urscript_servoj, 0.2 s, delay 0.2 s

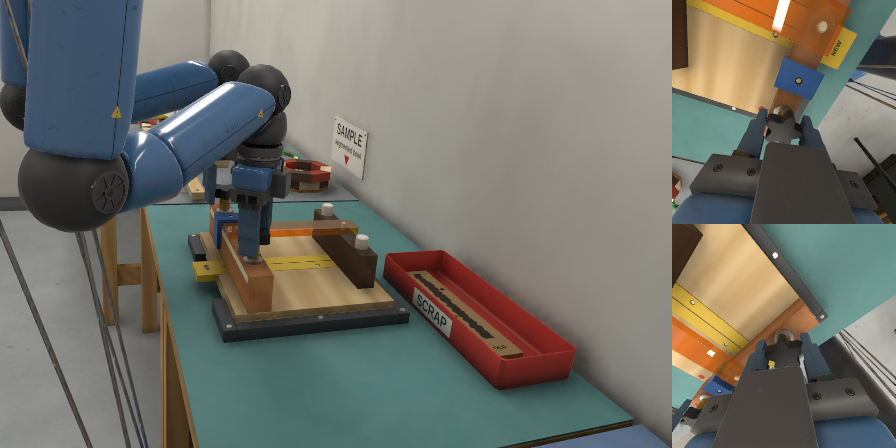R joints -29 -17 126 0 -109 73, 291 -99 996, 0 0 -100, -70 -72 0, 47. L joints -19 -12 121 0 -110 -73, 339 126 995, 0 0 -100, -100 4 0, 47. Torso joints 845. Base. Camera -86 -838 1326, 55 77 -33, 83 -55 10
servoj([-0.5026, -0.2993, 2.1984, 0.0023, -1.8968, 1.2720]) # right
rq_move(129) # right
servoj([-0.3314, -0.2019, 2.1167, 0.0013, -1.9171, -1.2792]) # left
rq_move(128) # left
set_torso([0.845])
set_base([0.000, 0.000, 0.0000])

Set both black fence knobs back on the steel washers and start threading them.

servoj([-0.5046, -0.3008, 2.1961, -0.0020, -1.8925, 2.1695]) # right
rq_move(163) # right
servoj([-0.3278, -0.2010, 2.1093, -0.0007, -1.9109, -2.1744]) # left
rq_move(163) # left
set_base([0.000, 0.000, 0.0001])
